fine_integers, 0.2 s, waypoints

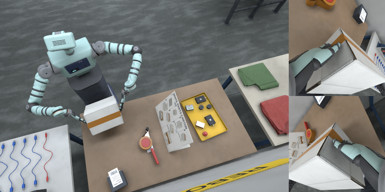R 490 -99 238, 7 99 -11, 49 -13 -86, 40, tips 56 74 71, 30 122 79, 6 131 83. L 515 127 240, -13 -99 -11, -51 -3 86, 39, tips 57 -75 71, 29 -122 78, 6 -132 82. Base. Camera 1105 109 1480, -39 19 -90, 48 88 -2
48958,-9927,23825,-16587,-3779,-4407,3989,5642,7404,7146,2954,12178,7938,589,13126,8300,51501,12674,24013,15977,-5372,2956,3911,5684,-7539,7138,2917,-12245,7790,563,-13175,8230,0,0,0

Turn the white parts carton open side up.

50350,-9585,23225,-16458,-1573,-1765,4662,5999,6556,7863,2916,12207,7924,479,13187,8159,52784,11976,23325,16269,-3323,161,4756,5888,-6692,7830,2918,-12231,7807,514,-13103,8263,6,-24,3
